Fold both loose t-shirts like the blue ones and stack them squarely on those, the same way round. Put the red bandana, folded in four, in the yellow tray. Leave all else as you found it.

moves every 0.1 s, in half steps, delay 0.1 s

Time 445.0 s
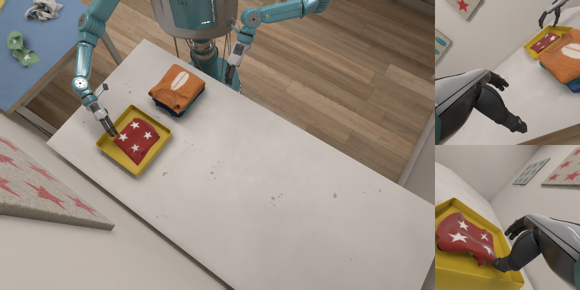C570 R377780370529584454544446428062t515508624i521586625m504585625e354739477 L508752419494599488540514591089t515506624i522401626m504401625e591707471

R508504494504512502500t500498500i500501500m500502500
R508502492504512502500t500494500i500506500m500506500
R506504490504512502500t500498500i500501500m500502500
R506504490504510502500t500494500i500506500m500506500
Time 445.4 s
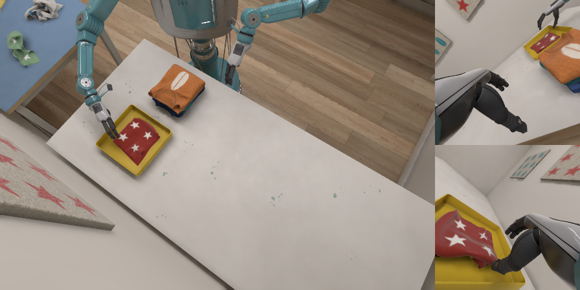C570 R378781368523586454538449423072t515504624i521590625m504590625e352737477 L508752419494599488540514591089t515506624i522401626m504401625e591707471

R508504490504510502500t500498500i500502500m500501500
R508504490504512504500t500494500i500506500m500506500
R508506492504512502500t500498500i500502500m500502500
R506506492504510502500t500494500i500505500m500506500e494470484
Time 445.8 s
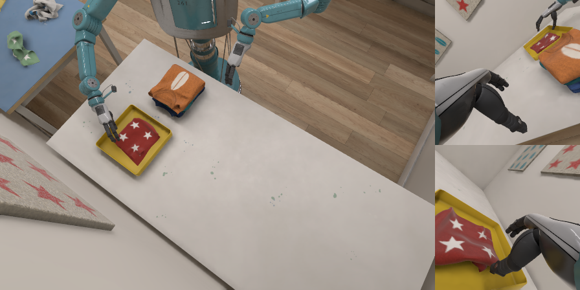C570 R379782366518588455533452419082t515499624i522595626m504595625e351733474 L508752419494599488540514591089t515506624i522401626m504401625e591707471

R506508492502508502500t500498500i500502500m500502500e498472482
R504508494t501496500i500504500m500504500e502486488
R504510496
R504508496t500497500i500502500m500503500
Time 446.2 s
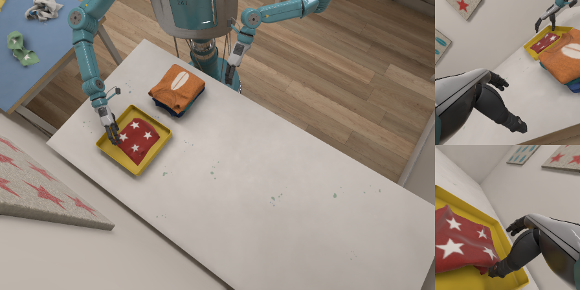C570 R380784364515588455529453417090t515494624i522600626m504599625e351730472 L509752419494599488540514591089t515506624i522401626m504401625e591707471

R502506496
hold
R500502498
hold
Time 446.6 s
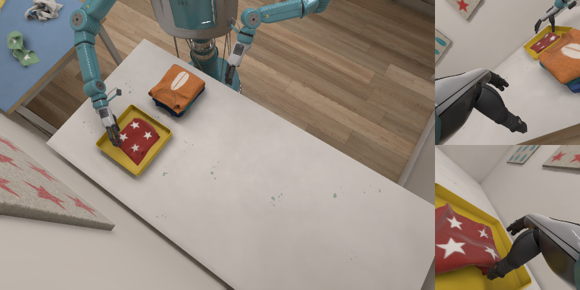C570 R381785364515588455529453417094t515492624i522601626m504601625e352731471 L508752419494599488540514591089t515506624i522401626m504401625e591707471

hold
R500500500502500500500
R498500498504500502500
R498502494508500502500
